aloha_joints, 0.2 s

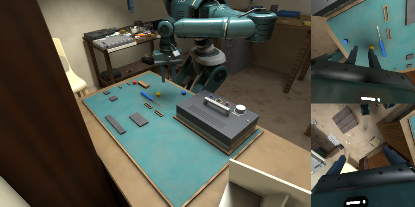R joints 139 52 -109 114 -55 97 -121, 357 -215 307, 0 0 -100, 0 100 0, 110. L joints 81 96 -80 128 -89 90 112, 305 399 112, 0 1 -100, 98 -18 0, 32. Torso joints 359. Base. Camera 501 1058 477, -16 -80 -58, -97 24 -6
[1.408, 1.671, -1.396, 2.228, -1.556, 1.572, 1.948, 0.29, 2.427, 0.902, -1.907, 1.984, -0.963, 1.697, -2.110, 1.00, 0.359, 0.000, 0.000, 0.000]

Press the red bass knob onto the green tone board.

[1.389, 1.456, -1.382, 2.193, -1.588, 1.579, 1.855, 0.29, 2.427, 0.902, -1.907, 1.983, -0.963, 1.697, -2.111, 1.00, 0.359, 0.000, 0.000, 0.000]
